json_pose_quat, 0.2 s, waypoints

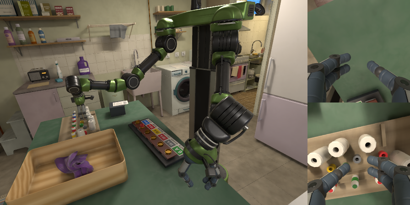R 715 -317 100, -1 1 -100, 34 94 1, 31, tips 0 -25 145, 12 24 147, -12 23 146. L 599 471 114, 0 0 -100, 77 -63 0, 30, tips 0 24 145, 12 -23 147, -12 -23 147. Base. Camera 902 685 529, -55 -74 -38, -78 62 -7
{"right": {"position": [0.715, -0.317, 0.100], "rotation": [0.004, -0.174, -0.985, -0.004], "gripper": 0.031, "thumb": [0.000, -0.025, 0.145], "index": [0.012, 0.024, 0.147], "middle": [-0.012, 0.023, 0.146]}, "left": {"position": [0.599, 0.471, 0.114], "rotation": [0.000, 0.904, 0.428, 0.000], "gripper": 0.030, "thumb": [0.000, 0.024, 0.145], "index": [0.012, -0.023, 0.147], "middle": [-0.012, -0.023, 0.147]}, "base": [0.000, 0.000, 0.000]}

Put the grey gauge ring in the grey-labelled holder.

{"right": {"position": [0.726, -0.329, 0.090], "rotation": [0.005, -0.191, -0.982, -0.003], "thumb": [0.000, -0.024, 0.145]}, "left": {"position": [0.599, 0.471, 0.113], "thumb": [0.000, 0.024, 0.146]}}
